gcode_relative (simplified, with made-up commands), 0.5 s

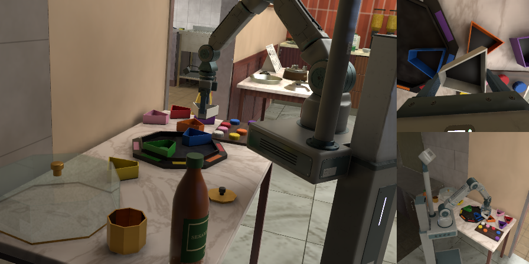R 558 138 128, 0 0 -100, 77 -64 -1, 94. Base. Camera -783 1010 541, 80 -51 -31, -51 -85 8

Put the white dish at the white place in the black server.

G91 G1 X0.0 Y1.7 Z0.4 A-0.2 B0.3 C0.0 S92.7
M100 (base) 73.5 7.0 11.6
